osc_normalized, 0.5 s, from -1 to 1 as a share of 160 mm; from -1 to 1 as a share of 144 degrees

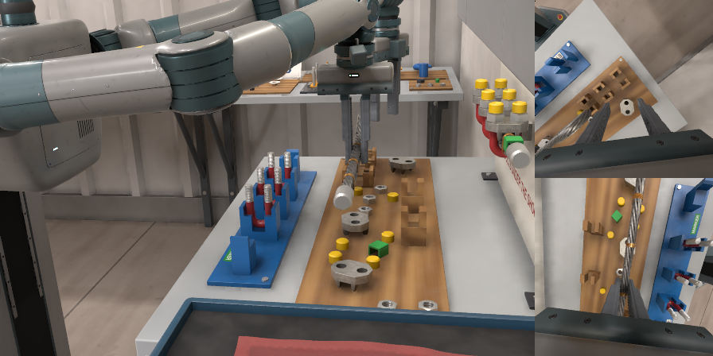R 677 56 114, 1 0 -100, -100 -5 -1, 16. L 701 332 131, -1 0 -100, 47 88 -1, 63. Camera 818 -1006 447, -27 91 -33, 96 26 -6

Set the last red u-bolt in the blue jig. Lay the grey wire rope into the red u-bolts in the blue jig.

[-0.716, 0.041, 0.071, 0.000, 0.000, 0.000, 1.00, 0.001, -0.001, 0.000, 0.000, 0.000, 0.000, 0.01]
